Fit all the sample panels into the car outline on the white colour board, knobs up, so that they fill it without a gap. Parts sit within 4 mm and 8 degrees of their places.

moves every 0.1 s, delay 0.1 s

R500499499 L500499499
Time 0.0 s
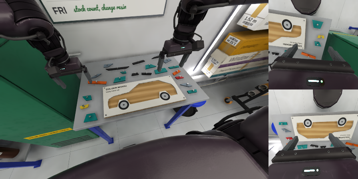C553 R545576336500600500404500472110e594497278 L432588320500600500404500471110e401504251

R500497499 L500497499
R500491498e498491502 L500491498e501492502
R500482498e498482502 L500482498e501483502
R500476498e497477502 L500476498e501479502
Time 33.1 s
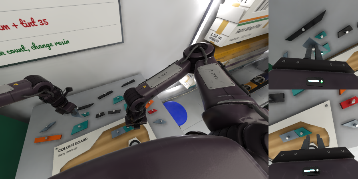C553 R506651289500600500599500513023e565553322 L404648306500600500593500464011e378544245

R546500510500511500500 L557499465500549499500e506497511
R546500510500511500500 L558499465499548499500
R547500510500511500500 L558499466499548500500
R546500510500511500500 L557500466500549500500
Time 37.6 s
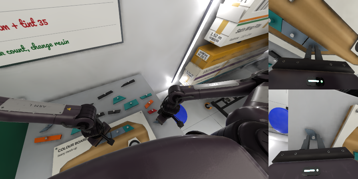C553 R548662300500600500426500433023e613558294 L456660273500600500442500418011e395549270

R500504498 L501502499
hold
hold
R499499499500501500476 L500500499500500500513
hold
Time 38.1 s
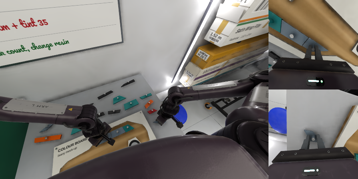C553 R548664300500600500426500433023e613559294 L456661274500600500442500418011e395550271

R500499499
hold
hold
hold
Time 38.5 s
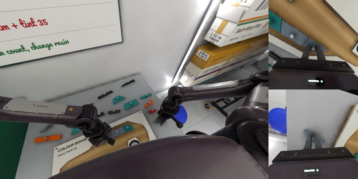C553 R548664300500600500426500433010e613559294 L457661274500600500442500418024e395550271

R499497499 L499497499
R499484499 L499485499
R499471499500498500500 L498474499500498500500
R495469498500487500500 L489479500500490500500
R489474497500475500500 L477491502500479500500
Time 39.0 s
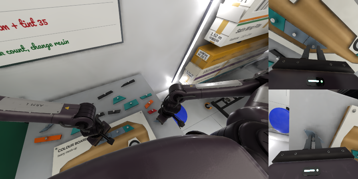C553 R547655300500600500428500430010e614556292 L456653274500600500445500417024e392545267

R481481497500463500500e485493519 L462495505500469500500e465505459
R476488497500455499500e478494527 L449493508500463500500e462506446
R473494496500452499500e472495530 L440495508500460500500e468505442
R472498495500451500500e469497529 L438498509500460500500e473510440
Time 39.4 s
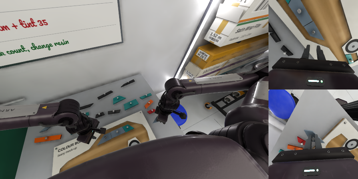C553 R539649299500600500479500402010e606553302 L438651277500600500491500400024e377547246

R472500495500452501500e468498528 L438500509500460500500
R472500496500452501500e466497526 L437500509500460501500
R472499496500452500500 L437499510500460501500
R471499496500452500500 L438499510500460501500
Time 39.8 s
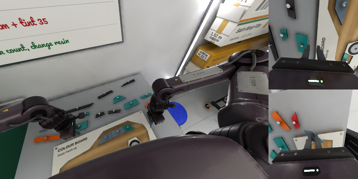C553 R527648297500600500551500414010e591552314 L410650281500600500550500414024e372550225

R471500496500451501500 L438500509500460501500
R472500496500451501500 L437499509500460501500
R473499495500452501500e464494512 L438499509500460500500
R473499496500452500500 L439499510501460500500
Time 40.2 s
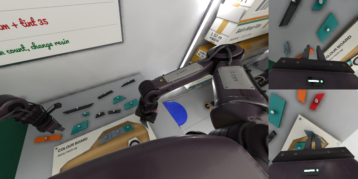C553 R514648295500600500596500472010e575551320 L382650285500600499591499459024e372551219

R475501497500451500500 L444501510501460501500
R478504496500452501500 L451505508500461501500
R484507497500458501500 L464511506500465501500e502501519
R491510498500466500500 L477515504500472501500
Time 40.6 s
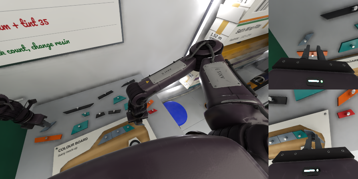C553 R503650294500600500591500542010e563550322 L359653289501600500598499518024e373552224

R496507498500480500500 L489509502500484501500
R500502499500493501500
L502499499
hold
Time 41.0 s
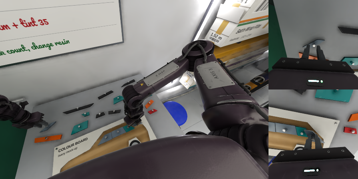C553 R501652294500600500577500564010e561551322 L354657290500600500593500538024e373553226

hold
hold
L502499500
hold
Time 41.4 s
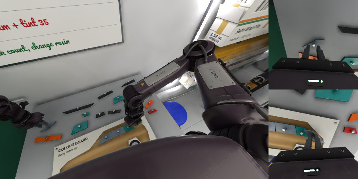C553 R501652294500600500577500564010e561551323 L354657290500600500593500537024e372553226

hold
hold
hold
R501509499493500504500e513505499 L502503500
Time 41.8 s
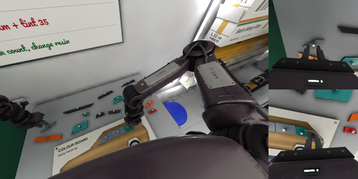C553 R501652294500600500577500564010e561551323 L354657290500600500593500537024e373553226

R501517498487500507500 L502508500
R503516499491500506500 L502509500
R503511500 L502507500
R501506500 L501506499
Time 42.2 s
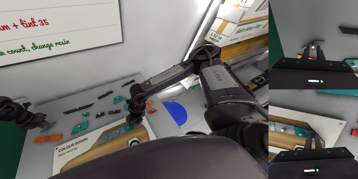C553 R501659293493599488577513563010e569555321 L354661291500600500593500537024e372554228

R500502501501500499500 L500507498
R500503500507500496500 L500506499500501500500
R500505499512501493500 L501505500
R501504498509500495500
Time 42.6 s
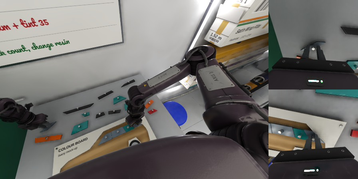C553 R501660294497600495577506563010e566555322 L354664291500600500593500537024e373555229

hold
R502500500
hold
hold
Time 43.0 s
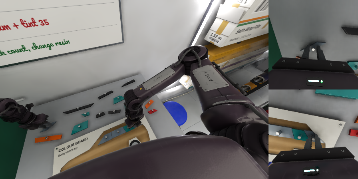C553 R501661294500600500577500564010e560556323 L354664291500600500593500536024e373555230

L501499499
R501500499500500500513 L501499499500500500476
hold
R501500499
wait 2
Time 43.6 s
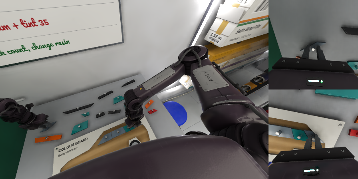C553 R501661294500600500577500564019e560556323 L354664291500600500593500536018e373555230

L501499499
hold
hold
R501492499 L501491499
R501477499 L501477499
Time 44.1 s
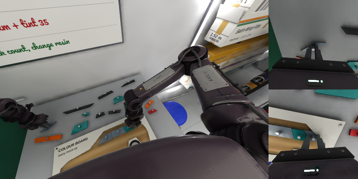C553 R501661294500600500577500564023e560555323 L354664290500600500593500536010e373555229

R499474503500501499500 L508468498
R496485509 L519469495500499500500
R490494517500502500500 L532476491
R485493525500502500500 L545484488
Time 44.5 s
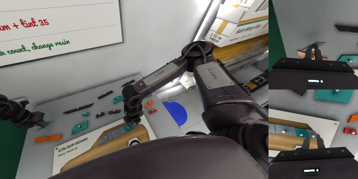C553 R500653297500600500578500563023e560551323 L360652289500600500593500537010e372552221

R481493531500502500500 L556491486
R478497535500503500500e484495500 L563496484500499500500
R477499537500503501500 L565499483e501500497
R477499537501502501500 L565500483
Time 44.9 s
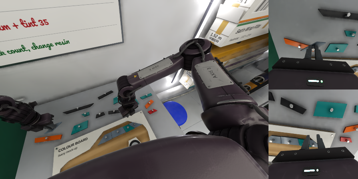C553 R490650311501600500580500559023e554548323 L384648283499600501592501538010e372552215

R477499536501502500500 L566499484499499499500
R478500536500503500500 L566500483
R477499537500503501500 L565499483500499500500
R477499537501503501500 L566500483
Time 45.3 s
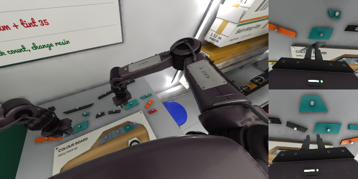C553 R480651327500600499583500556023e545549322 L412649276500600500592500539010e372553224

R479501535501502500500 L563500484e509499549
R481504531500502500500 L557502485500499499500e513499552
R484508525500503500500 L546505488
R489514518 L534509491
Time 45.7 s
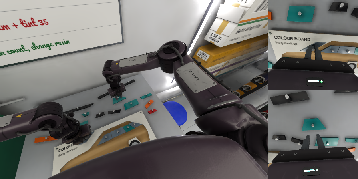C553 R470651342500600499585500553023e532552319 L438648270500600500592500540010e377552244

R494513510501501501500 L520508494500499500500
L508504497
hold
R502499499
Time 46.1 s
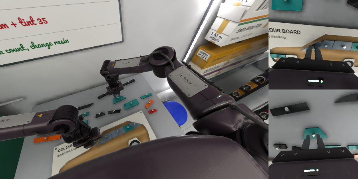C553 R467655346500600500585500552023e529554318 L445651268500600500591500541010e380554250

L501499499
R502502499 L501505499497500494500
R502507499 L501513500491501484500
R501509499 L501516500491501482500
